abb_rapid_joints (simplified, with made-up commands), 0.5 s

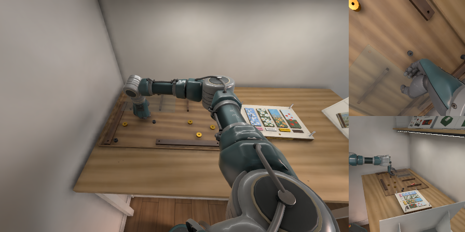R joints 79 44 -88 80 68 -79 -104, 645 -279 40, 63 -48 -61, -49 37 -79, 27, tips 15 28 124, 21 69 126, 4 70 125, -13 70 121, -27 69 109. Torso joints 638. Base. Head -38 46. Camera 118 -53 560, 54 -42 -72, -61 -79 0
MoveAbsJ [78.6,43.5,-88.0,80.2,67.8,-79.2,-103.5], v10, fine, tool0;
g_MoveTo 27.3;
Set_thumb [14.7,27.5,124.0];
Set_index [21.4,69.4,125.8];
Set_middle [4.4,70.2,125.3];
Set_ring [-12.6,70.4,121.5];
Set_little [-27.3,69.1,109.2];
Set_torso [637.9];
Set_base [0.0,0.0,0.0];
Set_head [-37.9,46.1];

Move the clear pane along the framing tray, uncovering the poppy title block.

MoveAbsJ [77.9,39.3,-83.8,65.4,83.3,-85.6,-117.2], v150, fine, tool0;
g_MoveTo 25.7;
Set_thumb [14.6,28.1,123.8];
Set_index [21.0,67.3,125.3];
Set_middle [4.4,68.0,125.2];
Set_ring [-12.5,67.6,121.3];
